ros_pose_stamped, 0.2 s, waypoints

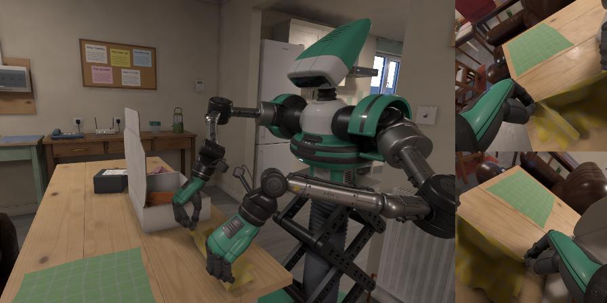R 566 12 846, -16 8 -98, 99 0 -16, 0, tips 14 42 124, 22 50 126, 5 50 125, -13 47 122, -28 49 110. L 563 212 845, -17 -21 -96, -99 1 17, 0, tips 16 -48 121, 16 -60 126, 3 -56 125, -12 -51 121, -28 -53 109. Base. Camera 796 638 1205, -47 -86 -21, -88 47 3
right_pose: {position: {x: 0.5657, y: 0.0122, z: 0.8462}, orientation: {x: -0.707, y: -0.701, z: 0.031, w: 0.084}}
right_gripper: {position: 0.0000}
right_thumb: {thumb_x: 0.0140, thumb_y: 0.0423, thumb_z: 0.1239}
right_index: {index_x: 0.0222, index_y: 0.0503, index_z: 0.1257}
right_middle: {middle_x: 0.0046, middle_y: 0.0499, middle_z: 0.1250}
right_ring: {ring_x: -0.0129, ring_y: 0.0469, ring_z: 0.1215}
right_little: {little_x: -0.0278, little_y: 0.0492, little_z: 0.1096}
left_pose: {position: {x: 0.5628, y: 0.2120, z: 0.8452}, orientation: {x: 0.705, y: -0.697, z: 0.014, w: 0.134}}
left_gripper: {position: 0.0000}
left_thumb: {thumb_x: 0.0157, thumb_y: -0.0479, thumb_z: 0.1206}
left_index: {index_x: 0.0158, index_y: -0.0604, index_z: 0.1259}
left_middle: {middle_x: 0.0031, middle_y: -0.0556, middle_z: 0.1246}
left_ring: {ring_x: -0.0121, ring_y: -0.0510, ring_z: 0.1213}
left_little: {little_x: -0.0278, little_y: -0.0527, little_z: 0.1090}
base: {forward: 0.0000, left: 0.0000, turn_left: 0.000}

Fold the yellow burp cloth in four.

right_pose: {position: {x: 0.5799, y: 0.0123, z: 0.8368}, orientation: {x: -0.707, y: -0.701, z: 0.030, w: 0.089}}
right_thumb: {thumb_x: 0.0202, thumb_y: 0.0780, thumb_z: 0.1038}
right_index: {index_x: 0.0180, index_y: 0.0270, index_z: 0.1136}
right_middle: {middle_x: 0.0052, middle_y: 0.0396, middle_z: 0.1191}
right_little: {little_x: -0.0278, little_y: 0.0500, little_z: 0.1095}
left_pose: {position: {x: 0.5779, y: 0.2130, z: 0.8358}, orientation: {x: 0.705, y: -0.696, z: 0.011, w: 0.138}}
left_thumb: {thumb_x: 0.0198, thumb_y: -0.0726, thumb_z: 0.1066}
left_index: {index_x: 0.0192, index_y: -0.0372, index_z: 0.1164}
left_middle: {middle_x: 0.0043, middle_y: -0.0466, middle_z: 0.1198}
left_ring: {ring_x: -0.0121, ring_y: -0.0509, ring_z: 0.1213}
left_little: {little_x: -0.0277, little_y: -0.0527, little_z: 0.1091}
base: {forward: 0.0000, left: 0.0002, turn_left: 0.000}
